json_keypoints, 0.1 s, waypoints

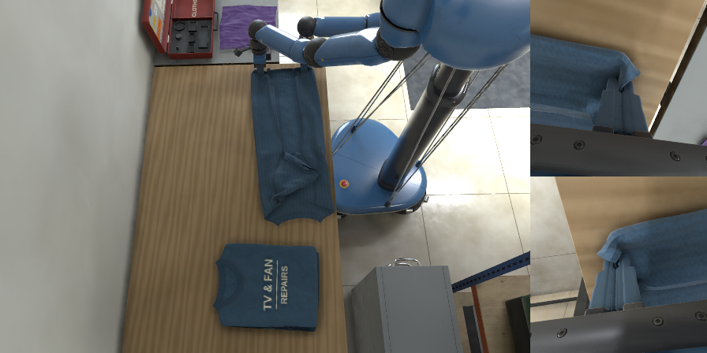R 416 -38 16, -4 10 -99, -51 86 11, 4. L 577 49 16, -5 9 -99, 45 -89 -11, 4. Base. Camera 43 1028 1499, 19 -34 -92, -90 -43 -3
{"right": {"points": [420.7, -49.9, 135.2, 421.9, -48.3, 14.6, 409.8, -27.8, 17.1]}, "left": {"points": [582.2, 37.2, 135.3, 582.0, 37.9, 14.7, 571.2, 59.4, 17.3]}, "base": [0.0, 0.0, 0.000]}

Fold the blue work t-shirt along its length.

{"right": {"points": [420.9, -50.2, 133.6, 420.7, -47.1, 13.3, 410.4, -30.0, 15.4]}, "left": {"points": [581.4, 37.2, 132.9, 580.6, 39.7, 12.5, 571.7, 57.5, 14.6]}, "base": [0.0, -0.7, 0.000]}
